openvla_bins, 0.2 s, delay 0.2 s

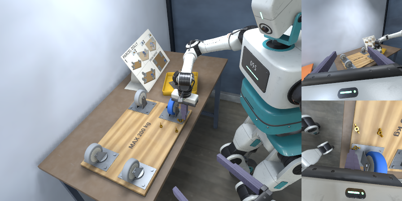R 184 91 1210, 9 74 67, -87 -27 41, 0. L 120 181 528, -53 -43 73, 82 -47 32, 128. Base. Camera 919, -15 -75 -64

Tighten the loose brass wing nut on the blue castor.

127 128 126 128 128 128 0 128 128 128 128 128 128 255 128 128 128
